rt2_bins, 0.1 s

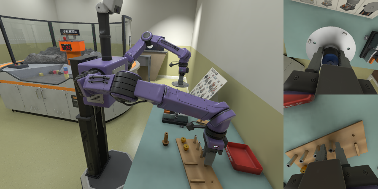R 636 -319 53, 0 0 -100, 1 -100 0, 26. L 521 282 180, 0 0 -100, 0 -100 0, 43. Base. Camera 466 -782 507, -22 89 -40, 97 24 2

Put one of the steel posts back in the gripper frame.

0 128 128 128 128 128 128 183 128 128 128 128 128 128 165 128 128 128
